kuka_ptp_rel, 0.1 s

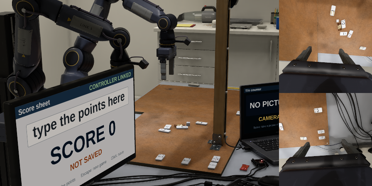R joints 2 21 13 99 -26 67 22, 446 -207 199, 0 0 -100, 0 -100 0, 110. L joints -1 20 -1 96 -22 66 9, 460 261 200, 1 0 -100, -1 -100 0, 94. Torso joints 452. Camera 1062 -1604 647, -35 90 -26, 93 36 -2

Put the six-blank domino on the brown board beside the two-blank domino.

R: PTP_REL {A1 1.58, A2 -0.72, A3 -0.60, A4 -0.04, A5 0.25, A6 -0.14, A7 -2.37}
L: PTP_REL {A1 0.12, A2 3.30, A3 -0.03, A4 -2.49, A5 -0.26, A6 -1.05, A7 -0.35}
L: GRIP(54.4)
